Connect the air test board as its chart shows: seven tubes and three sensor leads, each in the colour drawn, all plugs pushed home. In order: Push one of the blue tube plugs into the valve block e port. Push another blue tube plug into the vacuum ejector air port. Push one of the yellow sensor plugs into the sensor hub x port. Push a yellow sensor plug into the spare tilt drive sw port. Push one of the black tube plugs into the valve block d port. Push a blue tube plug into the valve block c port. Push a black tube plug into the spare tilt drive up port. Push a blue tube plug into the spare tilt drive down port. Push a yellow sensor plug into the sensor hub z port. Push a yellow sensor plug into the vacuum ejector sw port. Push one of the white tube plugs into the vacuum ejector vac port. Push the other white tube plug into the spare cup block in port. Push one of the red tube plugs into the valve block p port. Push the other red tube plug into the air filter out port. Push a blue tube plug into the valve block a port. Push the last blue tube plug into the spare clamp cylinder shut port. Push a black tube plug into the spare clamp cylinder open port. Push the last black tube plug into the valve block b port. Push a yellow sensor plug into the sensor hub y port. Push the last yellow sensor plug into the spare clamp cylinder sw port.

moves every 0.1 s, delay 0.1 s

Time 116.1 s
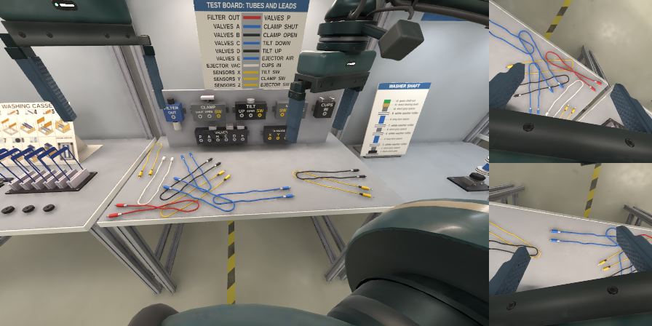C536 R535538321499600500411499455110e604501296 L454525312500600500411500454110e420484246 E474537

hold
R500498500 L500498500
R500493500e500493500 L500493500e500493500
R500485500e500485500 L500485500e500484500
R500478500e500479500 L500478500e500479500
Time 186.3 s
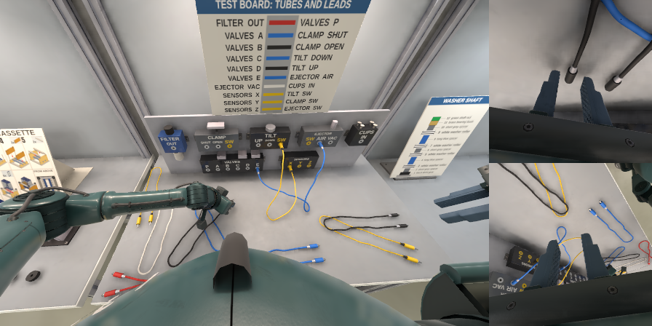C545 R607582294466593516458500409028e632558215 L487648337533584542421500562028e404576287 E497545

L500504500
hold
hold
hold
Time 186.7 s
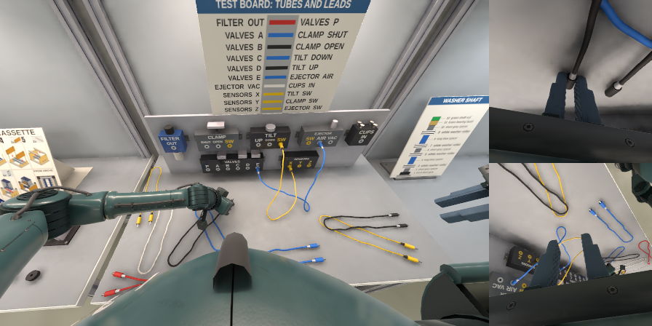C545 R607582294466593516458500409028e632558215 L487649338533584543421500561011e404576287 E497545

hold
L500502500
L500495500
L500484499
L503465499500497500500
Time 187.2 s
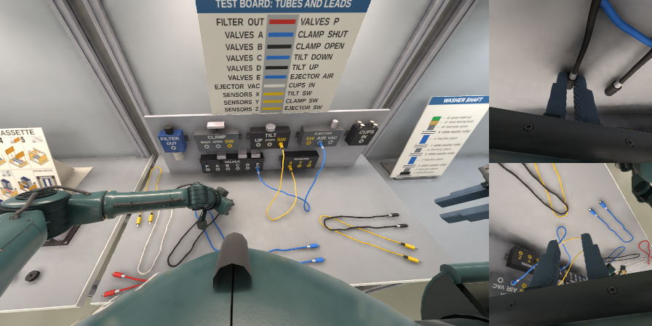C545 R607582294466593516458500409028e632558215 L487647337533584542421500561010e404575287 E497545

L507452497499492500500
L518449495498484501500e514487516
L528455495497477502500e534494524
L539475502499470501500e556507526
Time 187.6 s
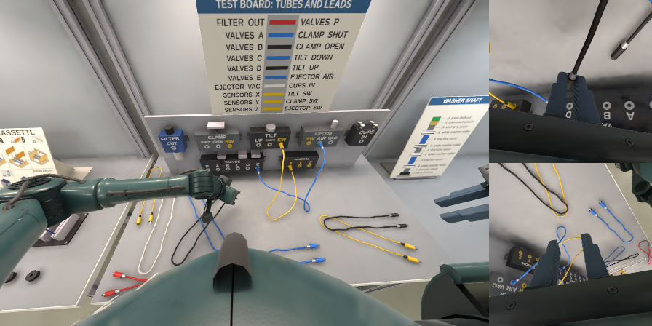C545 R607582294466593516458500409028e632558215 L492628336525585546412500548010e405570290 E497545

L545496512502466499500e570518521
L538515527505469499500e568520512
L525525539505476499500e555515504
L512527544504485499500
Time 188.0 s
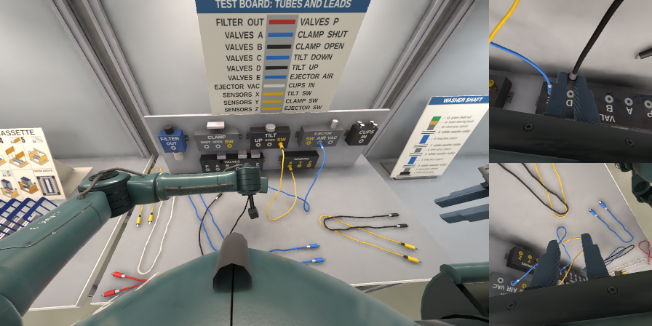C545 R607582294466593516458500409028e632558215 L507628344502584555400499505010e430575299 E497545

L504521542502492500500
L499514532
L498507521
L498503510
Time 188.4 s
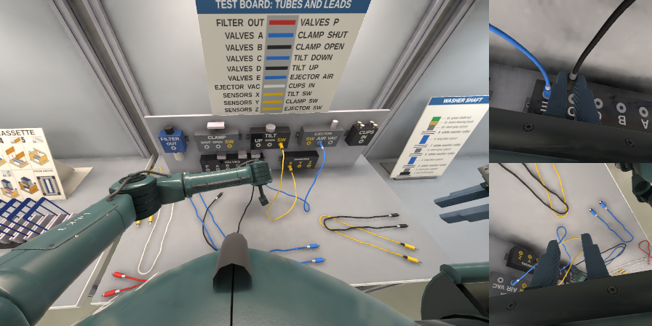C545 R607582294466593516458500409028e632558215 L509636360496582557400499493010e444578299 E497545

hold
L500500501
hold
hold
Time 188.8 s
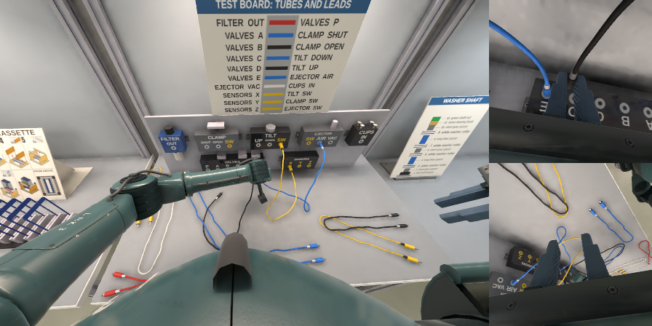C545 R607582294466593516458500409028e632558215 L509636361496582557400499494010e444578299 E497545

L496499504
L492499508
L490499511
L491499511499499499500
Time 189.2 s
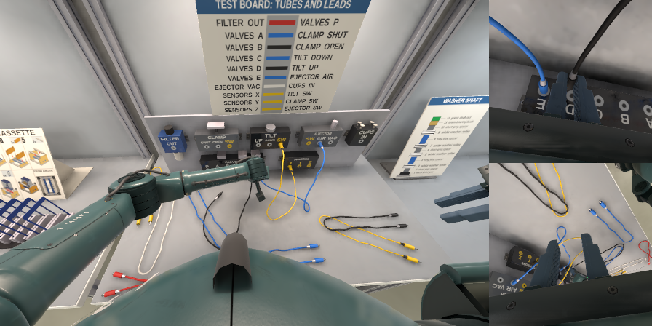C545 R607582294466593516458500409028e632558215 L507636363496582557400499494010e443577299 E497545

L493499511
L495499510
L497500510
L498500510
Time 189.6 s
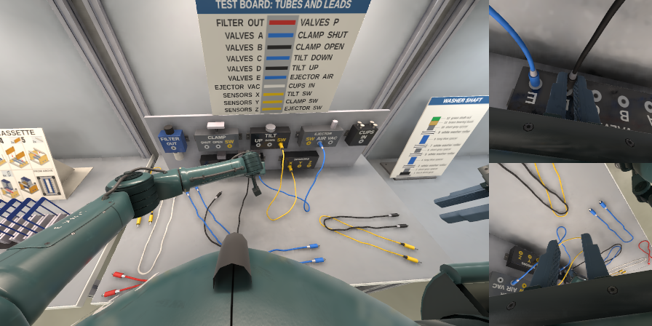C545 R607582294466593516458500409028e632558215 L505636367496583556400500493010e443577300 E497545

L498500510501500501500e504495503
L495500512502499501500
L493500515
L491500517
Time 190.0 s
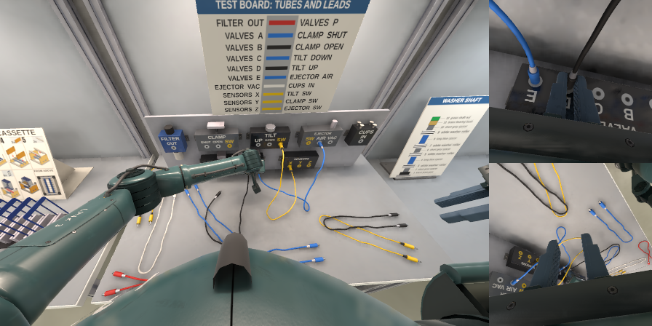C545 R607582294466593516458500409028e632558215 L504636370496583556400500493010e444575301 E497545

L490500520503498501500
L488500522
L488500522505498502500
hold
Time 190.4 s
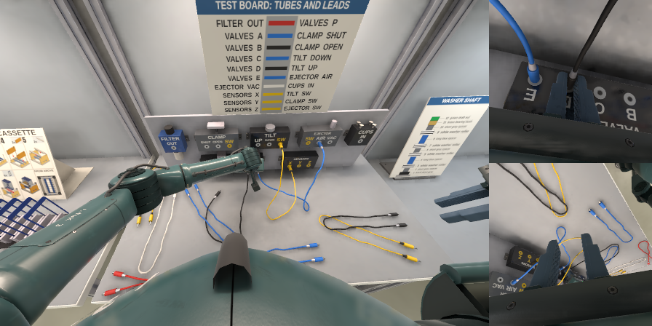C544 R607582294466593516458500409028e632558216 L504636371497584555400500494011e444575302 E497545

hold
hold
L494500510503498501500
L498500502502499501518
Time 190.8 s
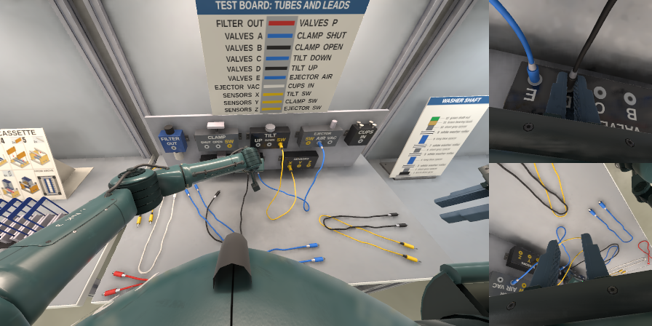C544 R607582294466593516458500409028e632558216 L504636371497584555400500494011e444575302 E497545

L499500501
L499500500
hold
L501499498
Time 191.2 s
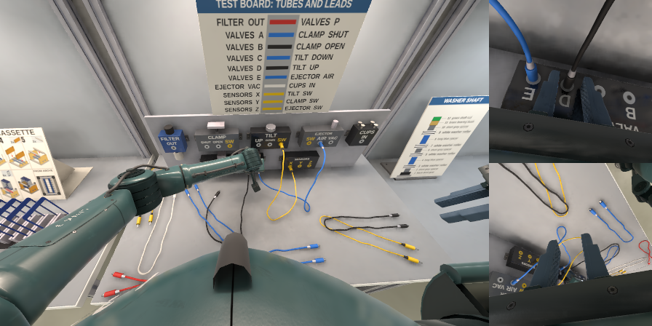C545 R607582294466593516458500409028e632558215 L504635370496583556400500493029e444575301 E497545

L500495493
L501489485
L501480470e483495501
L500473457e478494501
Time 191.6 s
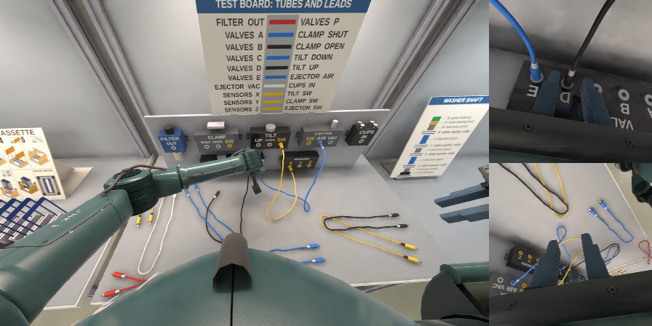C545 R607582294466593516458500409028e632558215 L505632366496583556400500493029e442575300 E497545

L496470449e475496499
L491471446499499500500e476498498
L481473447497496500500e474498496
L470477449495493500500e472499494
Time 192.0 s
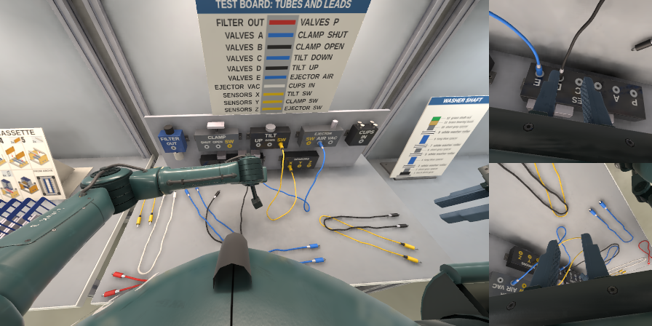C545 R607582294466593516458500409028e632558215 L502620344496583556400500493029e432573300 E497545

L457481456492489499500e466500490
L448485464490487498500e460499486
L441489474489485498500e455497482
L437493480490485498500e451496476
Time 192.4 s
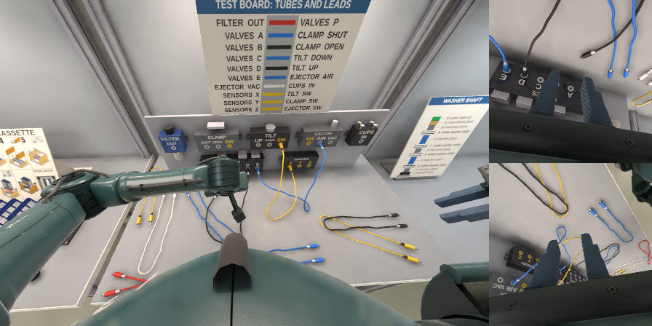C545 R607582294466593516458500409028e632558215 L481612326489589543403501474029e413573294 E497545

L435496487491484498500e451493472
L436498492492483498500
L442503497493483497500
L452508501495485498500
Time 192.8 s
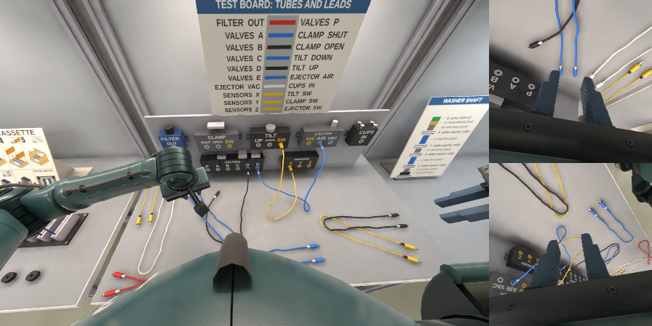C545 R607582294466593516458500409028e632558215 L457610321484594531411500455029e397571284 E497545

L471513503497491499500
L488514503499496500500
L497509502
hold
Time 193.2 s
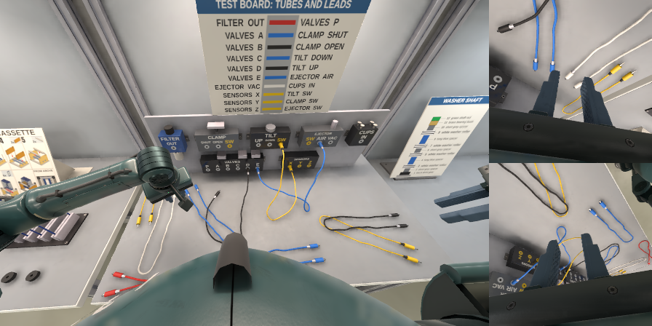C545 R607582294466593516458500409028e632558215 L447615322483595526417500445029e389570276 E497545

hold
L499502507501500501500
L497505516503500502500
L494512529507499505500
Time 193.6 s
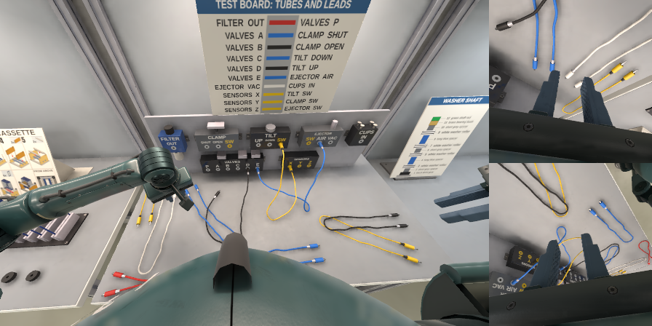C545 R607582294466593516458500409028e632558215 L446617325481594528417500445029e390571276 E497545

L492519538511498507500e510505508
L492528540513498508500e514509509
R500500500 L493533538512498508500e515513508
L496536528510499506500e515515505
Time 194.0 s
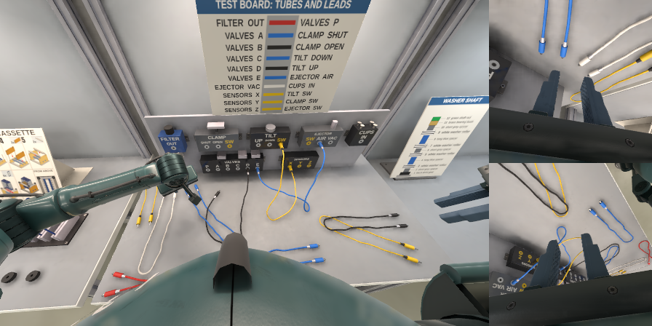C545 R607582294466593516458500409028e632558215 L443626339472587540418499443029e393573279 E497545

L498535519507499504500
L499527510504500502500
L500518504
hold
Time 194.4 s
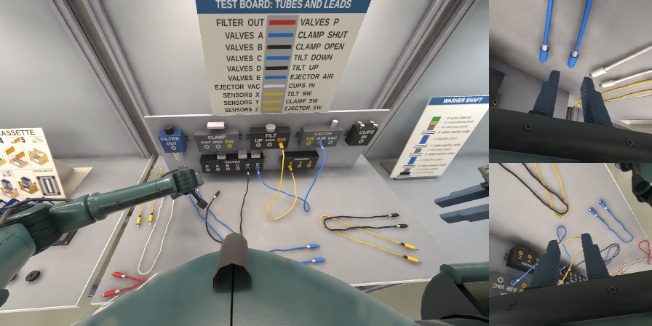C545 R607582294466593516458500409028e632558215 L442639347467582547419500442029e399579280 E497545

L500503499500500500500
hold
hold
L498504503
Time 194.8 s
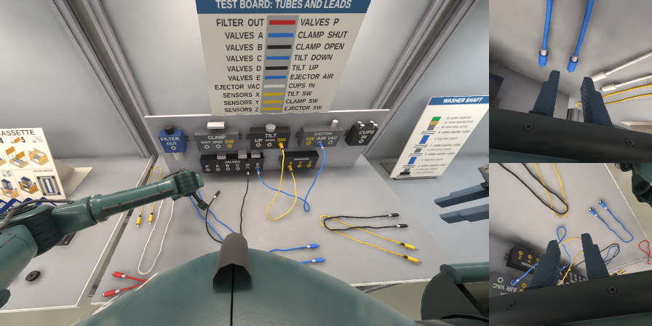C545 R607582294466593516458500409028e632558215 L442640346466582547419500442029e399579280 E497545

L495509505499499499500
L494514505
L495515505
L496515504
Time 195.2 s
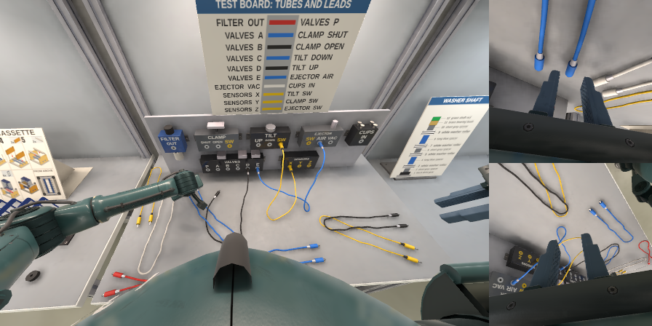C545 R607582294466593516458500409028e632558215 L440644348467583546419500441029e400580280 E497545

L498513503
L499510501
L500506500500500500472
hold
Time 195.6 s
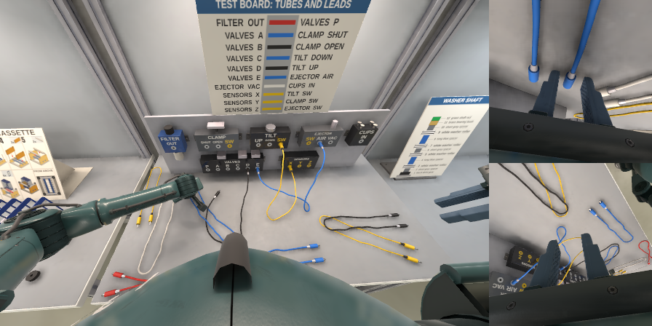C545 R607582294466593516458500409028e632558215 L439649349467582546419500441028e401582280 E497545

hold
hold
hold
hold
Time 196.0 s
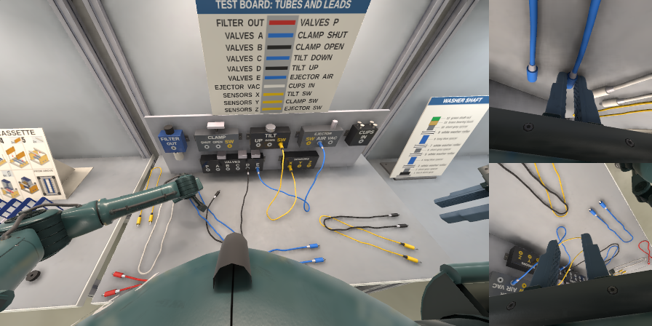C545 R607582294466593516458500409028e632558215 L439649349466582546419499441011e401582280 E497545

L501502501
L501494501
L503482500500501499500e495490503
L508462497500503500500e491484505
L517450492499506500500e492482507
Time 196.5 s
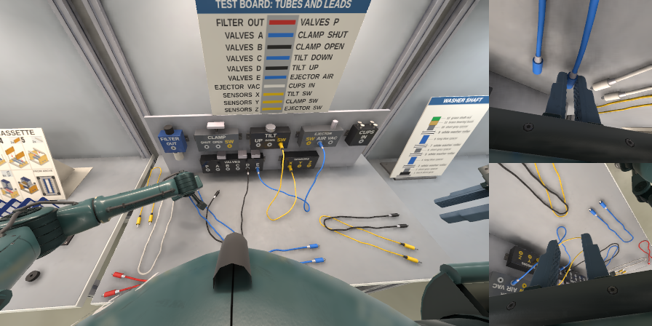C545 R607582294466593516458500409028e632558215 L440644349467583546419500442011e400581280 E497545

L533451487498510499500e500486510
L549460484497514499500e511491515
L561473483498516500500e523499519
L565485485499516500500e532504521
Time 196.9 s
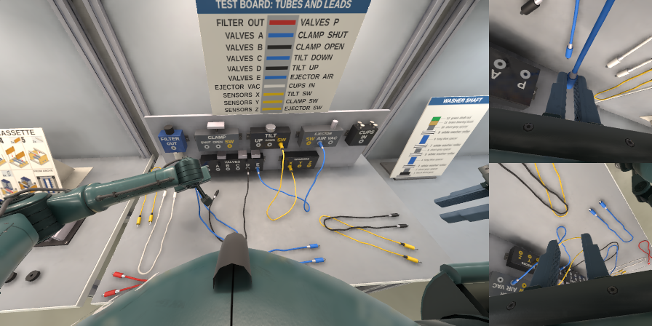C545 R607582294466593516458500409028e632558215 L459624343478584549409500459011e403575286 E497545

L568498490500516500500e539508520
L568507498501516500500e543508519
L563517511503516500500e543508515
L554524524503516500500e539506511
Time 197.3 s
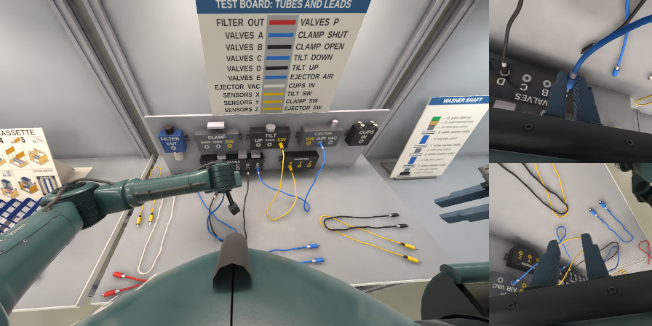C545 R607582294466593516458500409028e632558215 L487626343489583554402499481011e421578294 E497545

L536526535502512500500
L518523541502508500500
L505516534
L500508522
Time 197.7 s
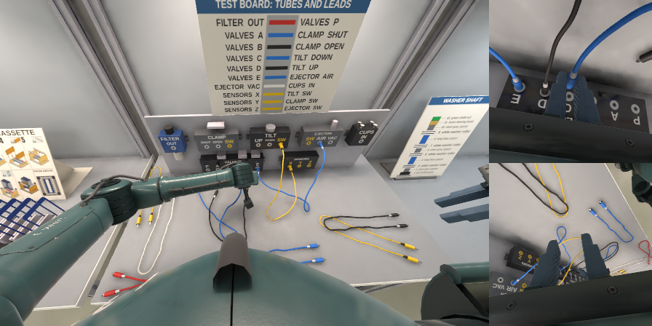C545 R607582294466593516458500409028e632558215 L498635357496582557400499494011e432579297 E497545

L498503511
L498501504
hold
hold
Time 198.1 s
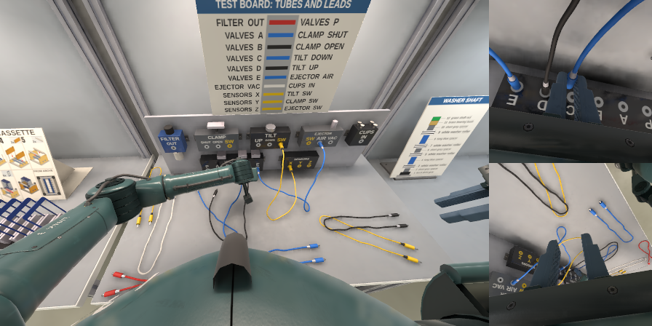C545 R607582294466593516458500409028e632558215 L497636360496582557400500494011e432579297 E497545

hold
hold
L499500501
L497500504
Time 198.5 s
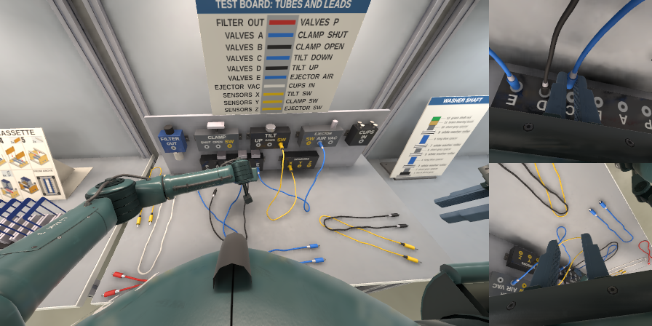C545 R607582294466593516458500409028e632558215 L497636360496582557400500494011e432579297 E497545

L494499508
L493498510500499500500
L493498510
L495499510
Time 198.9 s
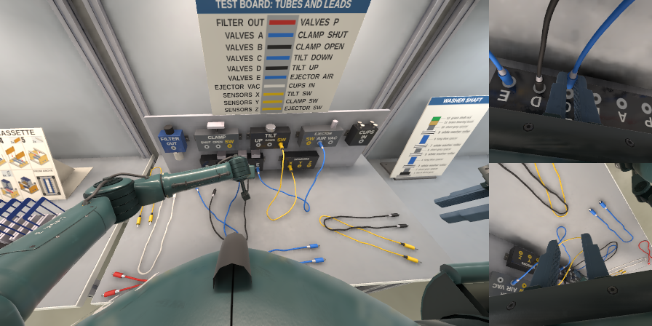C545 R607582294466593516458500409028e632558215 L495635364496582557400499493011e432578297 E497545

L497500511
L499499511e503495503
L498499510e503495503
L497500510501499500500e502497502
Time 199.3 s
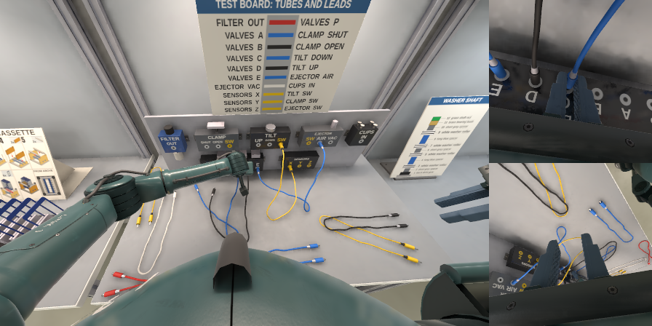C545 R607582294466593516458500409028e632558215 L494635368496582557400500493011e433577299 E497545

L495500512
L493500514502499501500
L491500517503499501500
L490501520
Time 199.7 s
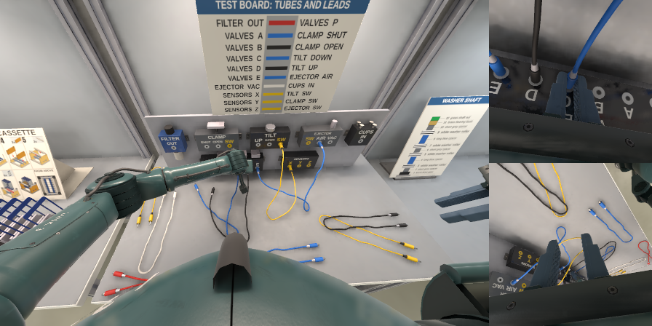C544 R607582294466593516458500409028e632558216 L493635369496583556400500493011e433577300 E497545

L489501522504498501500
hold
L489501518
hold
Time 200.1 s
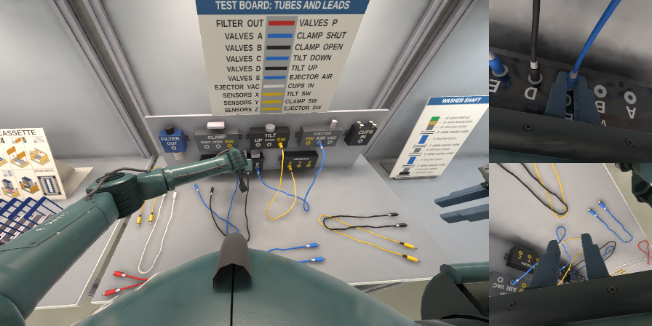C544 R607582294466593516458500409028e632558216 L493635371497583556400500494011e434576300 E497545

hold
L494500509503498501500
L498500502501499501517
L500500501
hold
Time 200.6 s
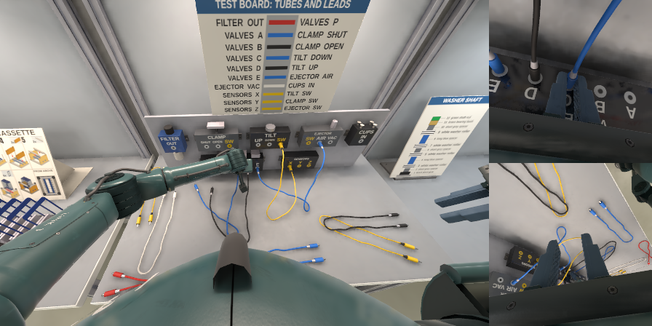C545 R607582294466593516458500409028e632558215 L493635370496583556400500493016e434576299 E497545

L501500498
L500499498
L500496493
L500490486
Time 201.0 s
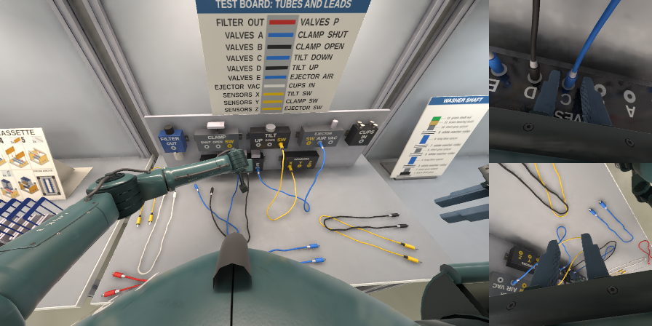C545 R607582294466593516458500409028e632558215 L493635369495582557400500493028e433577299 E497545

L499481473e482495498
L496475462500501500500e475494497
L489473456500502500500e468494494
L479476456499503500500e463495490
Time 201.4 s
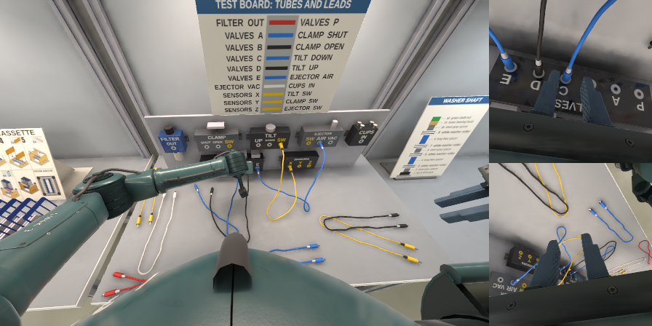C545 R607582294466593516458500409028e632558215 L493626357496582557400500494028e423575297 E497545

L466485464499504500500e455494484
L455498476499505500500e450493478
L452514494500505500500
L457527508500505500500
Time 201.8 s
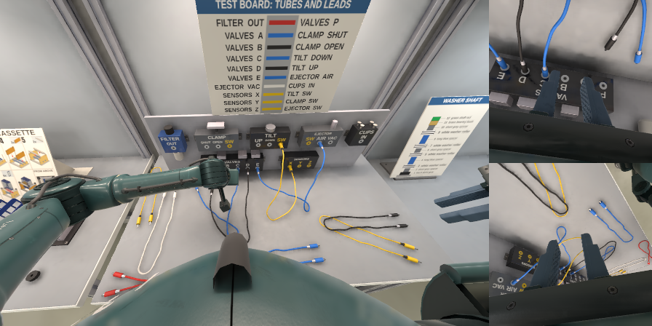C545 R607582294466593516458500409028e632558215 L478622344500582557400500500028e404573288 E497545

L470536515500504501500
L483536515
L493529509500501500500
L498519503
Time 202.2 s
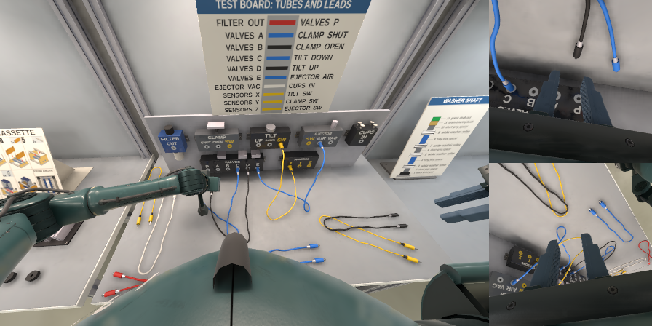C545 R607582294466593516458500409028e632558215 L466636349502582557400500505028e400576283 E497545

L499508501
L500503500
L500500500e500497502
hold
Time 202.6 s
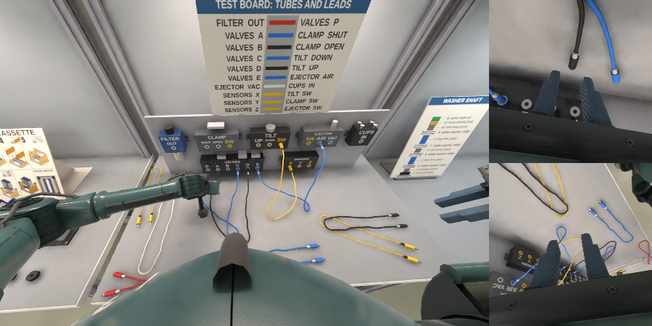C545 R607582294466593516458500409028e632558215 L466640349503582557400500505028e401577283 E497545

hold
L500505502498497500500
L499510504496494500500
L499514504496495500500
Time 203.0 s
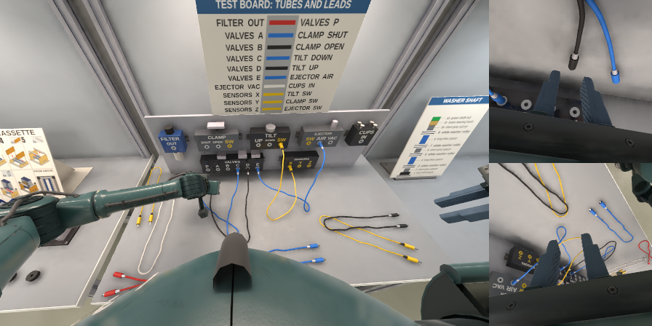C545 R607582294466593516458500409028e632558215 L466641350501583556400500502028e403577284 E497545

L499516504497497500500
L499516503
L499513502
L500509500
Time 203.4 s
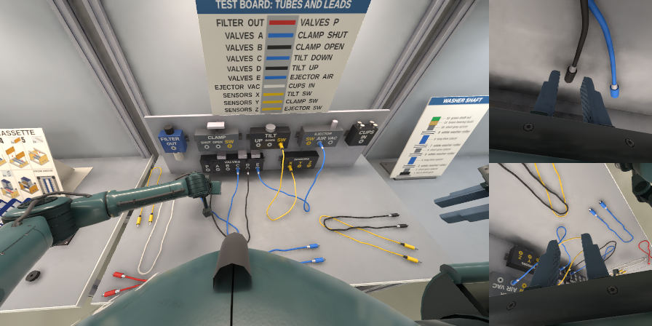C545 R607582294466593516458500409028e632558215 L466648351499585552400500498028e405580285 E497545

L500506500500500500472
hold
hold
hold
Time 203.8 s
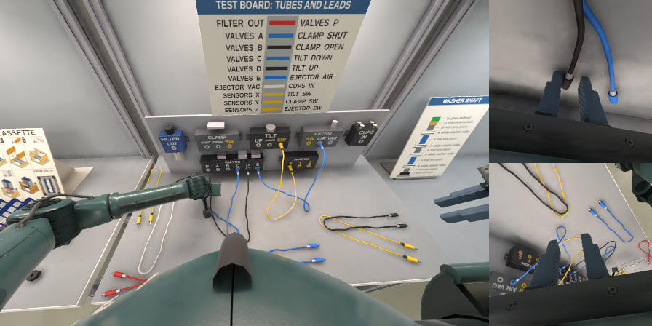C545 R607582294466593516458500409028e632558215 L465649352498585553400499498018e405580285 E497545

hold
hold
L501502500
L501494499
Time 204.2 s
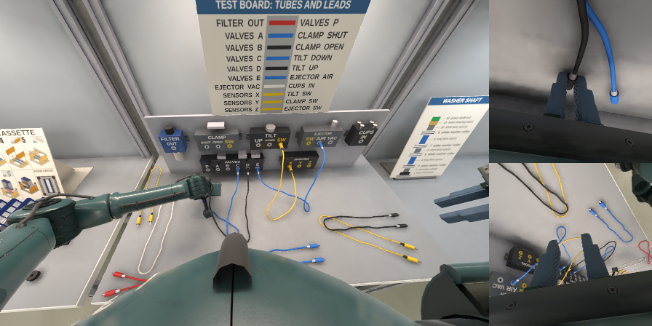C545 R607582294466593516458500409028e632558215 L465649352499585553400499498011e406580285 E497545

L502483498
L502464496e490484504
L504450490e488478505
L510445480e491480505
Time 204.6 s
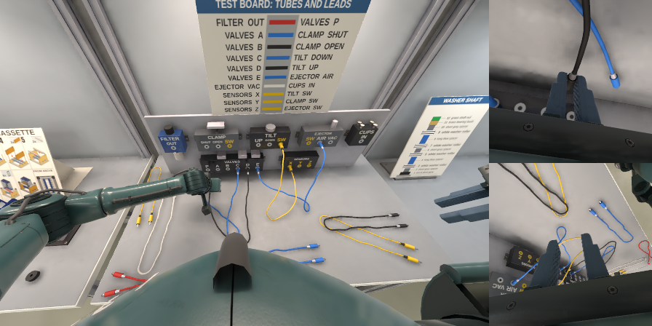C545 R607582294466593516458500409028e632558215 L466635349499585553400500498011e402574286 E497545

L518448472e498485507
L528455468e509491512
L537461467e522496518
L546467469500499500500e536499523
